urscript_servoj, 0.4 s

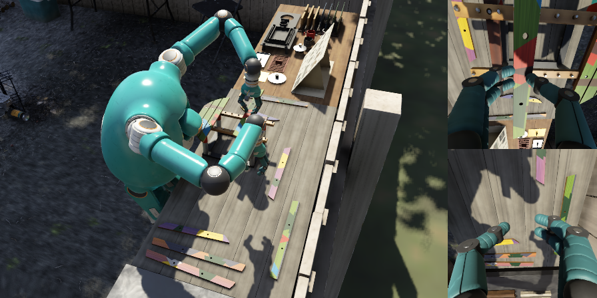R joints 87 57 -66 113 91 -91 87, 419 -137 952, 0 1 -100, 97 -23 0, 38, tips 0 -28 146, 12 27 146, -12 27 146. L joints 106 79 -95 123 -79 74 -132, 377 238 954, -5 1 -100, -97 25 5, 16, tips 0 14 143, 12 -19 146, -12 -19 146. Torso joints 470. Base. Camera 456 -1273 2134, -10 72 -69, 99 11 -2
servoj([1.5163, 1.0020, -1.1538, 1.9754, 1.5797, -1.5849, 1.5268]) # right
rq_move(177) # right
set_thumb([0.000, -0.028, 0.146]) # right
set_index([0.012, 0.027, 0.146]) # right
set_middle([-0.012, 0.027, 0.146]) # right
servoj([1.8485, 1.3746, -1.6662, 2.1500, -1.3774, 1.2969, -2.2975]) # left
rq_move(223) # left
set_thumb([0.000, 0.014, 0.143]) # left
set_index([0.012, -0.019, 0.146]) # left
set_middle([-0.012, -0.019, 0.146]) # left
set_torso([0.470])
set_base([0.000, 0.000, 0.0000])

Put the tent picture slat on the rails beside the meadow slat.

servoj([1.4802, 1.0162, -1.1657, 1.9289, 1.5480, -1.5590, 1.4564]) # right
set_middle([-0.012, 0.027, 0.147]) # right
servoj([1.8433, 1.3963, -1.6622, 2.2290, -1.3685, 1.3101, -2.2459]) # left
rq_move(254) # left
set_thumb([0.000, -0.015, 0.124]) # left
set_index([0.012, 0.003, 0.137]) # left
set_middle([-0.012, 0.003, 0.138]) # left
set_base([0.000, 0.001, 0.0001])
